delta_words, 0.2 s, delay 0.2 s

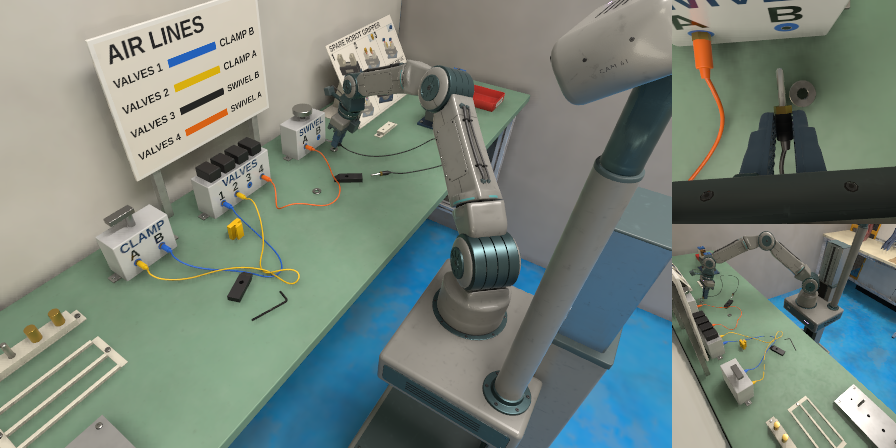R 2 761 1263, -27 94 20, 57 -1 82, 14. Base. Camera 810, 0 66 75, 100 0 0

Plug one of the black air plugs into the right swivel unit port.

R left 1 down 2 away 1 tipaway 0 close 14 B500500500
